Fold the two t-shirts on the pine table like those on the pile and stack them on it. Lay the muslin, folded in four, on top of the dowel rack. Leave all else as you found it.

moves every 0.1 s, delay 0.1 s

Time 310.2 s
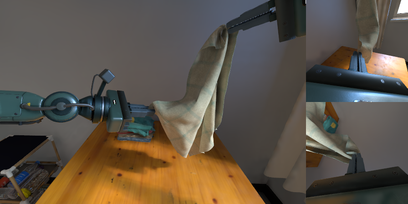C522 R542488337444527578456410499002e620527273 L497539339586525545535535413002e387511277 E500522

R505517500490499515500 L484482501505496508500
R505517500490499515500 L484482501504496508500
R504517500491499514500 L484482501504496509500
R504517500490499514500 L484482501505496509500
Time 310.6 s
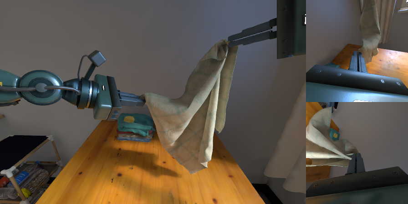C522 R544495337437525573476404513002e624533269 L490531339579532552535545418002e387501266 E500522

R505517500490498514500 L485482501505497508500
R504517500490498515500 L485482501505497508500
R503518500490499515500 L486482501504496508500e502492483
R502518500490499514500e507508483 L488482501504496508500e503494486
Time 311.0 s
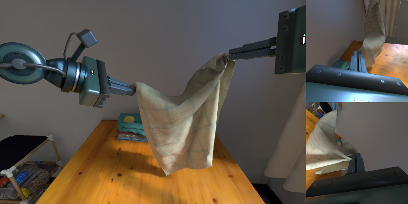C522 R546503337430521568497404527002e628539263 L483523339572538558533555423002e388495258 E500522

R500519500489498513500 L491482501504497507500e502496491
R499519500488498513500 L494482501503497507500e501497495
R497521501487498512500 L496483500502497507500e502498499
R495522501486497511500 L498483500501498506500e502498502
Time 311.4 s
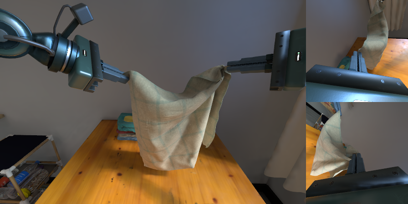C522 R546510337425518563515411543002e630542257 L479515339565543563530562427002e389493253 E500522

R494522500486497510500 L500483500500498506500e504497504
R493523500486497510500 L502484501501498506500e505497506
R493522500486497511500 L503484500501498505500e506497506
R493522501486497511500 L503483500501499505500e507497507
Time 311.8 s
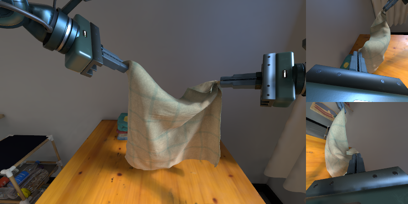C522 R543520337419518556526425561002e631544255 L480508339559548565526565429002e390492255 E500522

R492523501486498510500 L503483500500499506500e508497508
R492523501486498510500 L503483501501498506500e508496508
R493523500486497511500 L503483500501498506500e508496508
R493523500487497511500 L503483500501498506500e509497509
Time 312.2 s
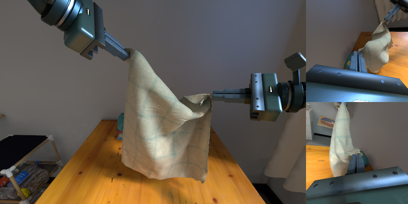C522 R540530338415516550534445576002e631546255 L481500339553552567522568430002e393490258 E500522

R493523500487497511500 L503483500501498506500e510497509
R492522500486497510500 L503484500501498505500e510496509
R492522501486497510500 L503483500501498505500e511496509
R493521501487497510500 L502485500500498505500e511496509
